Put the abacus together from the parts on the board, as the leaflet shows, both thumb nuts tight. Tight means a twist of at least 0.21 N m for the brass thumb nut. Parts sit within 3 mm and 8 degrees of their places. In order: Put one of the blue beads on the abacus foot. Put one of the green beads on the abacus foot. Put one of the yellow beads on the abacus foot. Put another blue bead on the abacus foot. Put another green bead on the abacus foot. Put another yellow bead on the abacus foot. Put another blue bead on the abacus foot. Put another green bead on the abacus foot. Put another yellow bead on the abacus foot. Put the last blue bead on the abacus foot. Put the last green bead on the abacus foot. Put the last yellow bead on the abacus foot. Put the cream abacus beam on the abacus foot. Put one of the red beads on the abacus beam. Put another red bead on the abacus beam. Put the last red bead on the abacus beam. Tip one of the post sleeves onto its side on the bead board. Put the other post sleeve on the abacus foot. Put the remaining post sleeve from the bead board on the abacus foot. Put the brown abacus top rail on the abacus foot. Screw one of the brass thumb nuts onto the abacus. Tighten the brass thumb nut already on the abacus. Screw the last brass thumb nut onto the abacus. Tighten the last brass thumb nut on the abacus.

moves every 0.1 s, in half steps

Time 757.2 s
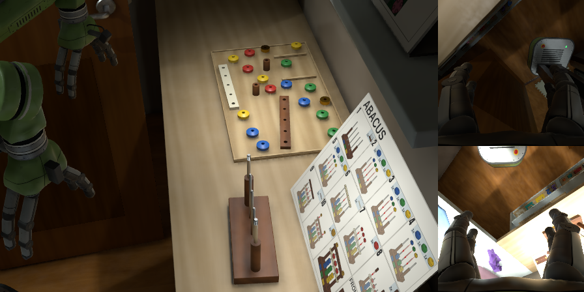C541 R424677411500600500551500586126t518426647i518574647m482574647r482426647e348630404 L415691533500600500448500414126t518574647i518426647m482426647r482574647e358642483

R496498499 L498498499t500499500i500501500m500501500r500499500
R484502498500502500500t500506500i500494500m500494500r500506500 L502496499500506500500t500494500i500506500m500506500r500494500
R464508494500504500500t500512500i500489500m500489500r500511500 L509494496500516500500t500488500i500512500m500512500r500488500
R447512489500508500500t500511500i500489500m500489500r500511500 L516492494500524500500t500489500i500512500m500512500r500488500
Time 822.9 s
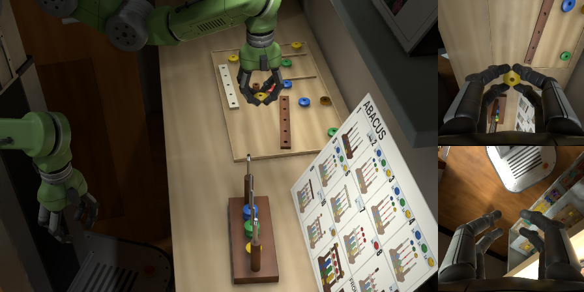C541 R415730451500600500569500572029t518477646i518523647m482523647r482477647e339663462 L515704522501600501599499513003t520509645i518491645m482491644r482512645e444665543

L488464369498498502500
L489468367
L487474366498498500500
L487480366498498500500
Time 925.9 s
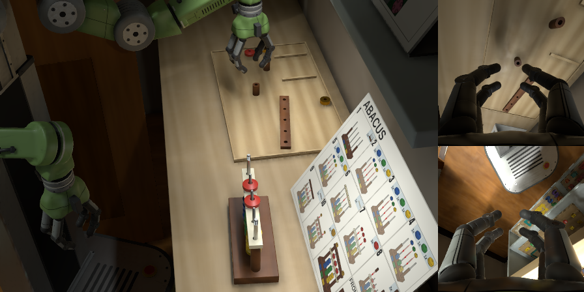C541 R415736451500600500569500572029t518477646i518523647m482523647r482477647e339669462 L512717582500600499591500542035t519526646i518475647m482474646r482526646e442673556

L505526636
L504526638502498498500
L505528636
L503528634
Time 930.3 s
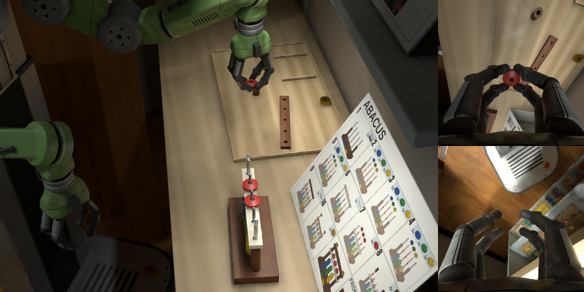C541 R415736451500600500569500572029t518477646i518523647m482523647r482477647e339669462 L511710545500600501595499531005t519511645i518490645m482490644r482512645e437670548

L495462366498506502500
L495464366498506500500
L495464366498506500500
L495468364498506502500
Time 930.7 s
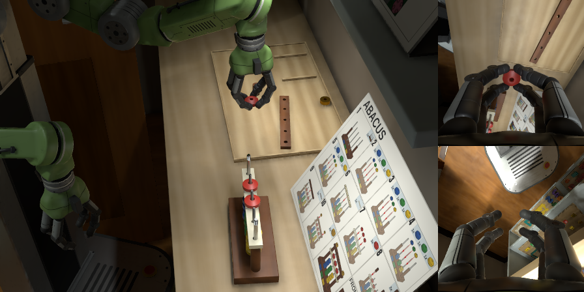C541 R415736451500600500569500572029t518477646i518523647m482523647r482477647e339669462 L510703517500600501596499527005t519511645i518490645m482490644r482512645e440664542

L495470364498506502500
L496474362
L494478361496504499500
L494484361496506499500
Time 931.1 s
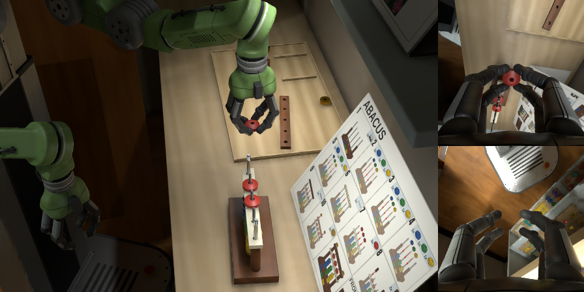C541 R415736451500600500569500572029t518477646i518523647m482523647r482477647e339669462 L509699489500600501597500524005t519511645i518490645m482490644r482512645e447657532

L494486361498506500500
L494490361498506500500
Re500498502 L494492361498506500500e534482416
L494496361496506497500
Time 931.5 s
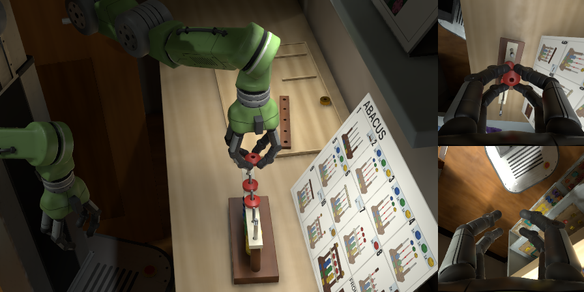C541 R415736450500600500569500572029t518477646i518523647m482523647r482477647e339669462 L508697460499600502598501519005t519511645i518490645m482490644r482512645e455652515

L495498368496504497500
L495502392
L494504422496502497500
L496504459
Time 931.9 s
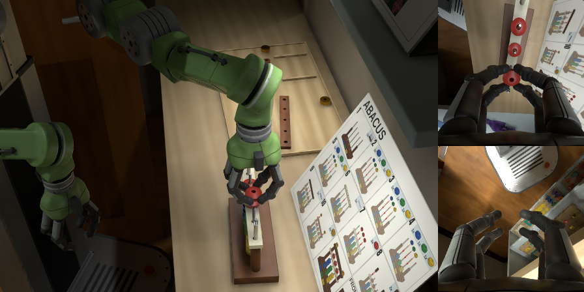C541 R415736450500600500569500572029t518477646i518523647m482523647r482477647e339669462 L508698440500600501599500517005t519511645i518490645m482490644r482512645e460647500

hold
L498498502498500500500
L498498502498500500500
hold
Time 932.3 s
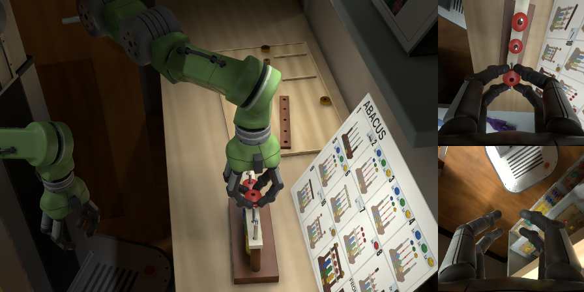C541 R415736450500600500569500572029t518477646i518523647m482523647r482477647e339669462 L508698439500600500599500517005t519511645i518490645m482490644r482512645e460647499

hold
hold
hold
L499498506
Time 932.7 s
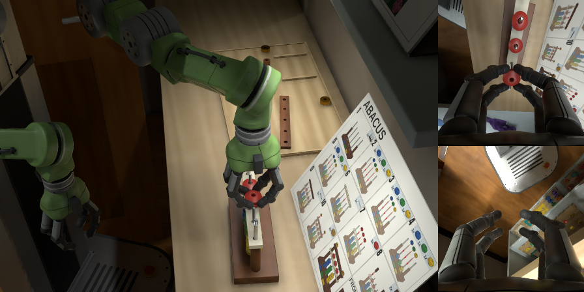C541 R415736450500600500569500572029t518477646i518523647m482523647r482477647e339669462 L508698439500600500599500517005t519511645i518490645m482490644r482512645e460647499

hold
hold
hold
L497520504
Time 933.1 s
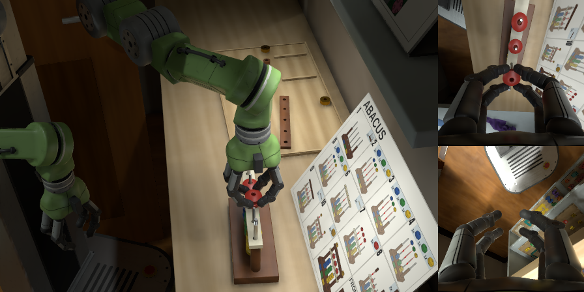C541 R415736450500600500569500572029t518477646i518523647m482523647r482477647e339669462 L508698439500600500599500517005t519511645i518490645m482490644r482512645e460647499

L497542506
L499550506
L502542502
L497548504
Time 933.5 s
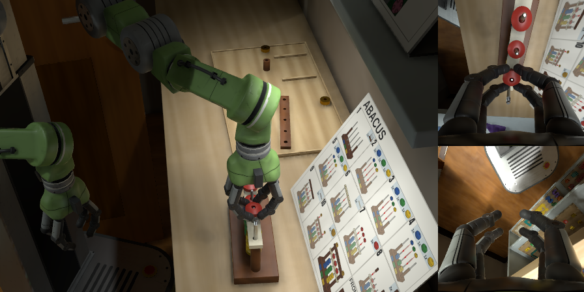C541 R415736450500600500569500572029t518477646i518523647m482523647r482477647e339669462 L508708439500600500598500517005t519511645i518490645m482490644r482512645e460652500

L497544504
L497528504
L497510504
hold
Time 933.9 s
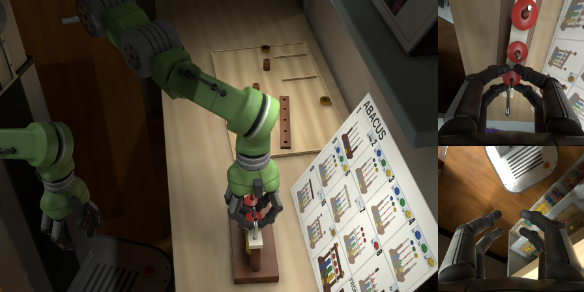C541 R415736450500600500569500572029t518477646i518523647m482523647r482477647e339669462 L508713439500600500599500517005t519511645i518490645m482490644r482512645e460654500

hold
L497498504m500509496r500489495
Lt499499499i500505498m500504498r500494497
Lt499507501i500494501m500494501r500504500
Lt499512502i500487502m500487503r500511502
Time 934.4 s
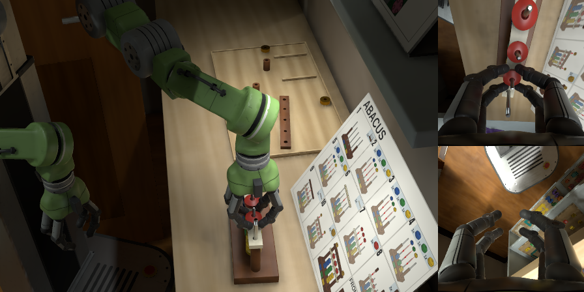C541 R415736450500600500569500572029t518477646i518523647m482523647r482477647e339669462 L508713439500600500599500517012t519515645i518488645m482487645r482514645e460654500

Lt500512502i500485502m500486503r500512502
L499494504t500508501r500511501
L500468502t500502500i500495500m500496500r500504500
L499440506i500499500
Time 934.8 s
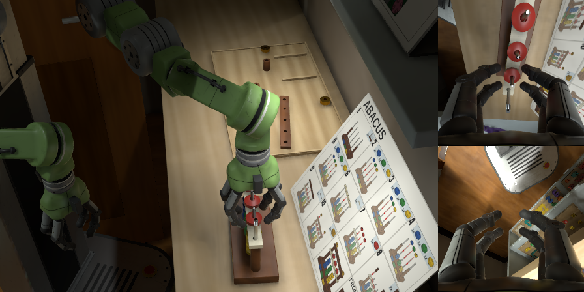C541 R415736450500600500569500572029t518477646i518523647m482523647r482477647e339669462 L508709440500600500599500517033t518525647i518475646m482476647r482525647e460654500

L501420533r500499500
L504420565
L506446602
L508480629502500502500
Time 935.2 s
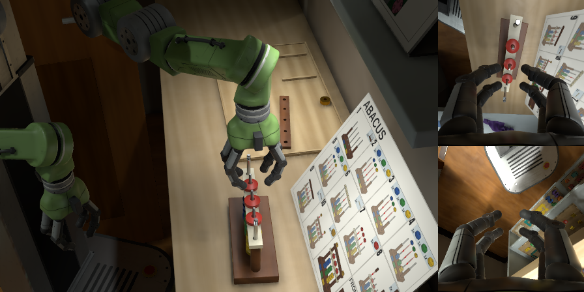C541 R415736450500600500569500572029t518477646i518523647m482523647r482477647e339669462 L509697455501600499599499517033t518524647i518476646m482476647r482524646e457650508

L508504641
L510510641e473530581
L510518639e472532576
Re500500498 L509522637e471532570
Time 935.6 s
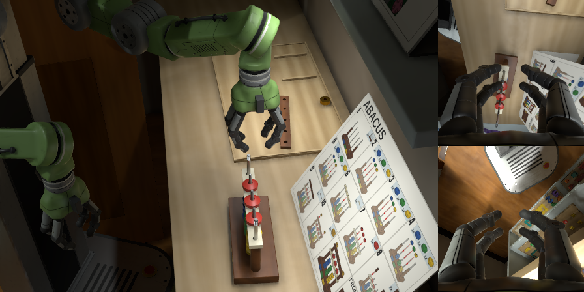C541 R415736451500600500569500572029t518477646i518523647m482523647r482477647e339669462 L511699483500600499599500517033t518524647i518476646m482476647r482524646e451657525

L509526637
L508530639
L509534637
L509536635
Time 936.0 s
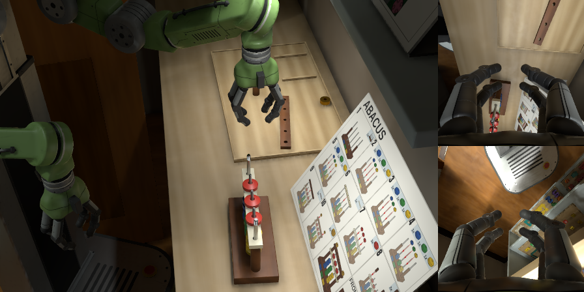C541 R415736451500600500569500572029t518477646i518523647m482523647r482477647e339669462 L512705511500600499599500517033t518524647i518476646m482476647r482524646e445663538

L509540635
L507542635
L507540635
L509540633
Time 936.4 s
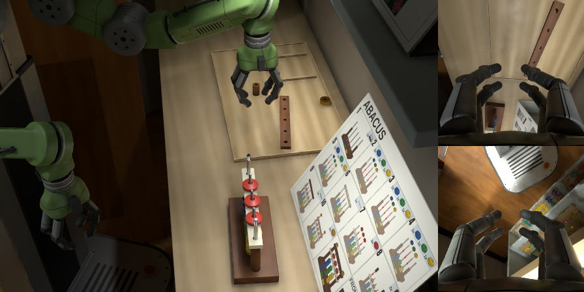C541 R415736451500600500569500572029t518477646i518523647m482523647r482477647e339669462 L514713539500600499599500517033t518524647i518476646m482476647r482524646e441670546

Re500498500 L509540633e502538527
L509540633
L507540633
L507544625
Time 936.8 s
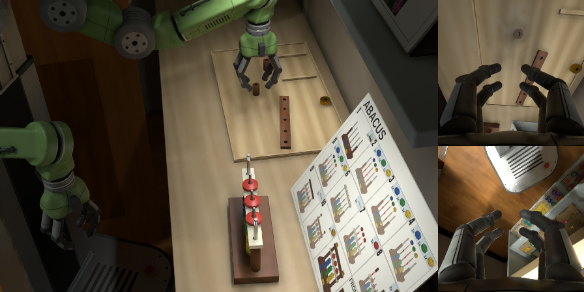C541 R415736451500600500569500572029t518477646i518523647m482523647r482477647e339669462 L516722566499600499598501517033t518524647i518476646m482476647r482524646e442676552

L506552592
L503556555
L501538522
hold
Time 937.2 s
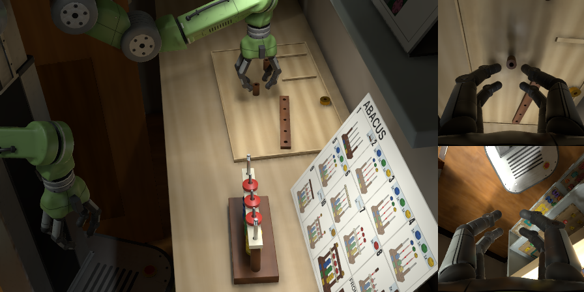C541 R415736451500600500569500572029t518477646i518523647m482523647r482477647e339669462 L517731576499600500599501517033t518524647i518476646m482476647r482524646e444680555

L498500500
hold
hold
hold
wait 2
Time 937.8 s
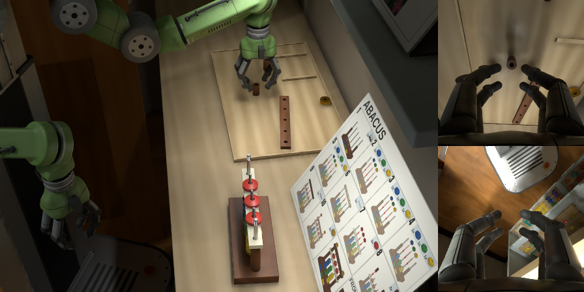C541 R415736451500600500569500572029t518477646i518523647m482523647r482477647e339669462 L517731576500600500599500517033t518524647i518476646m482476647r482524646e444681555

hold
L500500498
L501500496
hold
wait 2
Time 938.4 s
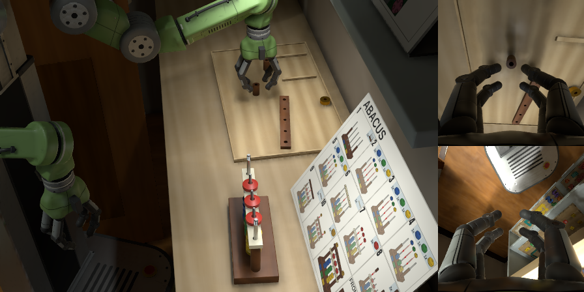C541 R415736451500600500569500572029t518477646i518523647m482523647r482477647e339669462 L517731575500600500599500517033t518524647i518476646m482476647r482524646e444681555

L498514500
L498528500
L498536500
L500532500
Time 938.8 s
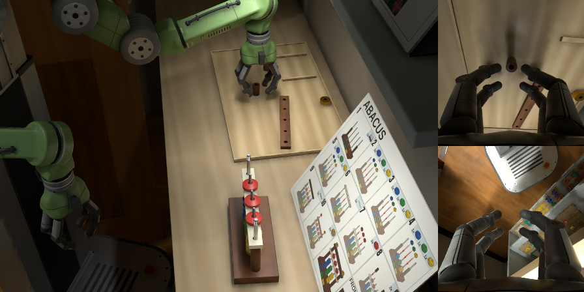C541 R415736451500600500569500572029t518477646i518523647m482523647r482477647e339669462 L517736575500600500598500517033t518524647i518476646m482476647r482524646e443682555

L500520500
hold
hold
hold
Lt500495500i500505500m500505500r500495500
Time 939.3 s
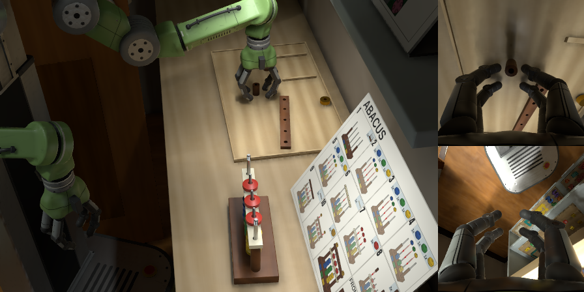C541 R415736451500600500569500572029t518477646i518523647m482523647r482477647e339669462 L517738575500600500598500517033t518524647i518476646m482476647r482524646e443683555

hold
Lt500495500i500505500m500505500r500495500
Lt500495500i500505500m500505500r500495500
Lt500495500i500505500m500505500r500495500
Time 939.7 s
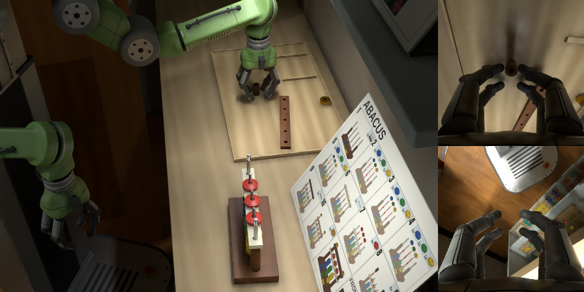C541 R415736451500600500569500572029t518477646i518523647m482523647r482477647e339669462 L517738575500600500598500517021t518518647i518481647m482481647r482519647e443683555

Lt500495500i500505500m500505500r500495500
Lt501500500i500501500m500505500r500495500
Lt500501500m500505500r500495500
Lm500505500r500495500
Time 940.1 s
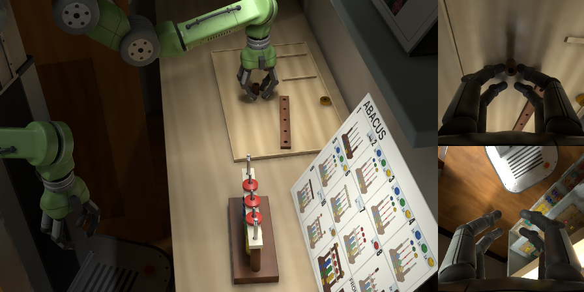C541 R415736451500600500569500572029t518477646i518523647m482523647r482477647e339669462 L517738575500600500599500517018t519517647i518483647m482487647r482513647e443683555

Lm500505500r500495500
Lm500505500r500495500
Lm500505500r500495500
Lt500497499i500503499m500502499r500498499
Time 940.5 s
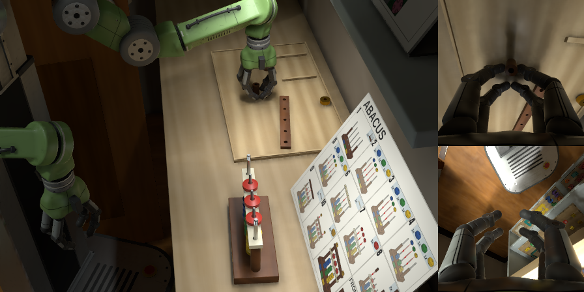C541 R415736451500600500569500572029t518477646i518523647m482523647r482477647e339669462 L517738575500600500598500517018t518517647i518483647m482493647r482507647e443683555

Lt500494498i500508497m500506497r500494497
L497484491m500505497r500495497
L497456479i500507498
L496438451500502500500m500505498
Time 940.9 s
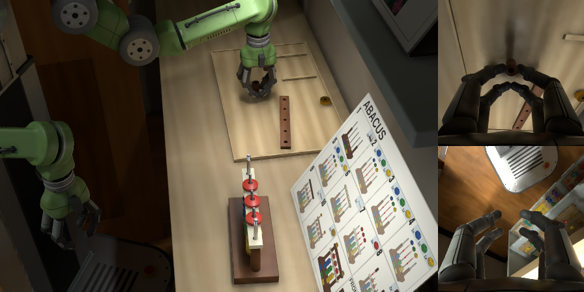C541 R415736451500600500569500572029t518477646i518523647m482523647r482477647e339669462 L517734574500600500598500517015t518516647i518484646m482494646r482506646e443682554

L494436410t500494498i500508497m500506497r500494497
L491440381500504500500i500509497m500507497r500493497
L492440371t500493497i500511496m500509496r500492496
L492440369498504502500t500492497i500512496m500510496r500490496
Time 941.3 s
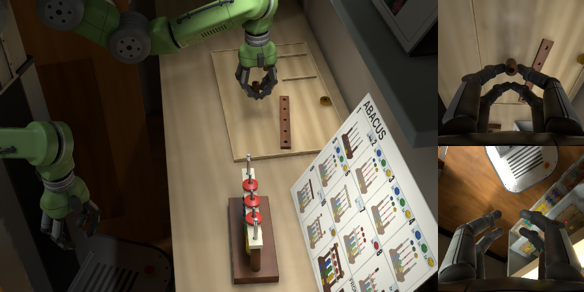C541 R415736451500600500569500572029t518477646i518523647m482523647r482477647e339669462 L515722552501600501599499515010t518513646i518487645m482494646r482506646e440677549

L492442369t500493497i500510496m500511495r500489495
L491442367498504502500t500496499i500506498m500512495r500488495
L492444371498504502500t500504503i500495504m500500501r500500501
L493464416t500501503i500497504m500502501r500498501
